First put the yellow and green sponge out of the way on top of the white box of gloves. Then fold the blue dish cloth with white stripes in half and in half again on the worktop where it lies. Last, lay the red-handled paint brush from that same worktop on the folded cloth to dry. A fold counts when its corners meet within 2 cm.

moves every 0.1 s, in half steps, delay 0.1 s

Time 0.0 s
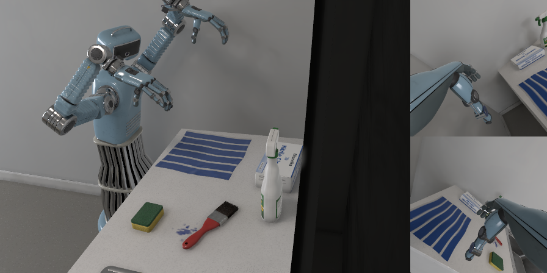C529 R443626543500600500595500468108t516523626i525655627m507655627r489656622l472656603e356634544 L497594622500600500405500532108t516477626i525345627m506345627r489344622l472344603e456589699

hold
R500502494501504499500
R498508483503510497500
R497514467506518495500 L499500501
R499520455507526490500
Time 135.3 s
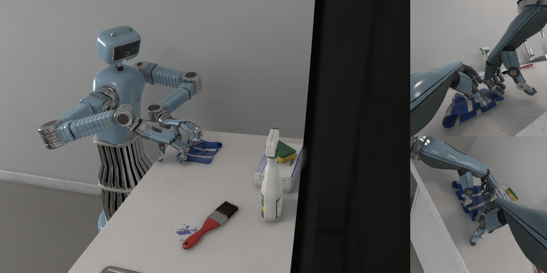C529 R451684542489599488599512511059t516552628i525627628m506628627r489628622l472631606e347649544 L467680555515579440428550548060t516449628i525372627m507373627r489372623l473369606e472655665

hold
hold
hold
R497502503 L499504499t499501500
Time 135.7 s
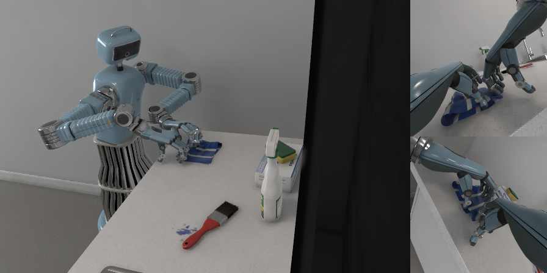C529 R451684542489599488599512511059t516552628i525627628m506628627r489628622l472631606e347650543 L466681555515579440428550548059t517448628i525372627m507373627r489372623l473369606e472656665

R494502505i500500499 L499504496
R491502505 Lt499502500
R493502504 L499504496
R493502504 L499504496t500502500
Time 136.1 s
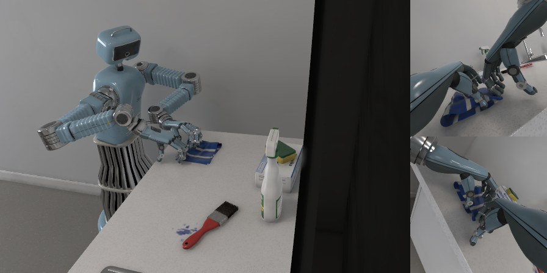C529 R450684543489599488599512511059t516552628i525627627m506628627r489628622l472631606e346651544 L466681555515579441428550548059t516449628i525372627m507373627r489372623l473369606e472656665

R493502504i500500501 L499504496
hold
hold
hold
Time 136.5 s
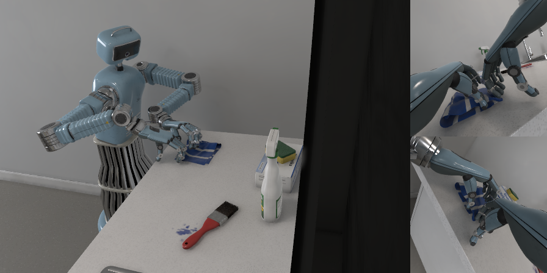C529 R449684543489599488599512511059t516552628i525627627m506628627r489628622l472631606e345652544 L466681554515579441428550549060t516449628i525372627m507373627r489372623l473369606e471656664

R497488497 L499490501
R497474494 L496476504
R499462493 L494462505
R502460493501498499500 L495458510501500499500t500499500e503468503
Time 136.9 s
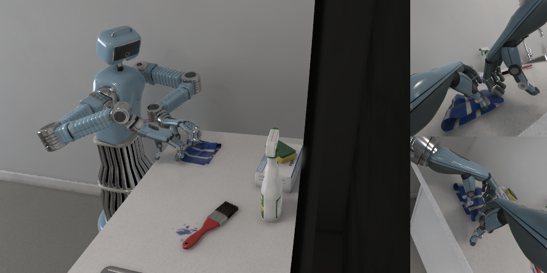C529 R448681542489599488599512511059t516552628i525627627m506628627r489628622l472631606e345652544 L466678554515579441428550548061t516450628i525372627m507373627r489372623l473369606e472655664

R512466478504494493500 L501454513508502500500e508456514
R524474464507490487500 L508456517516504502500e511450520
R532486456509486483500 L518466522521508502500e515450530
R537496452511484479500 L528478523525510504500e516452537
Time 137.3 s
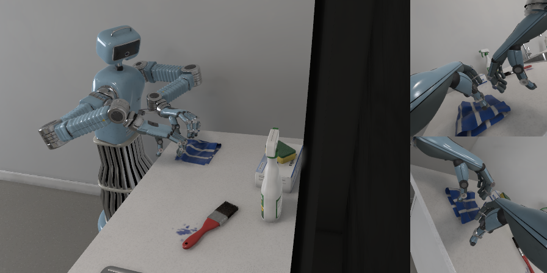C529 R452674537496600492598506517059t516552628i525627627m506628627r489628622l472631606e348649543 L466669558513584447429545554060t516449628i525372627m507373627r489372623l473369606e473646666

R540500449509484478500 L530482524528510504500
R538502447509486478500 L529484522530510505500
R538502447511486479500 L529484522530510505500
R538504447511484479500 L529486522528510504500
